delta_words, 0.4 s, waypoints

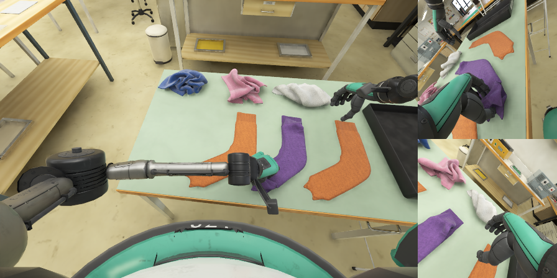R 453 453 411, 0 100 0, -5 0 100, 54, tips 15 12 124, 21 81 126, 4 81 125, -13 82 122, -28 84 109. L 173 554 201, 4 100 3, -86 5 -51, 29, tips 15 -22 124, 21 -66 126, 4 -67 125, -13 -63 122, -28 -70 109. Base. Head 0 54. Camera 1370, 0 84 54, 100 0 0

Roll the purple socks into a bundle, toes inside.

R right 0t500499500i500501500m499500500r500500500l500500500 L right 4 down 1 away 3 tipaway 0 close 14t500493500i500509500m500508501r500510499l500509500 B500500500
